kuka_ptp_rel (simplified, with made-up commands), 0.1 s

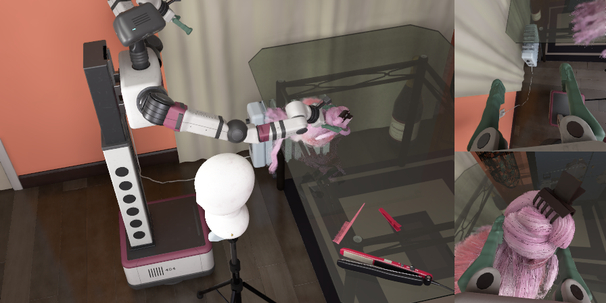R joints 58 20 35 -138 38 4, 754 -177 130, 83 22 -51, -3 -90 -43, 82. L joints 58 135 136 -56 86 63, 241 276 390, 61 23 -76, 31 -95 -5, 100. Torso joints 648. Camera 102 -1739 1480, 10 74 -67, 98 -19 -6

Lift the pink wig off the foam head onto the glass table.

R: PTP_REL {A1 0.13, A2 -0.07, A3 -0.48, A4 0.20, A5 -0.19, A6 -0.07}
R: GRIP(100.0)
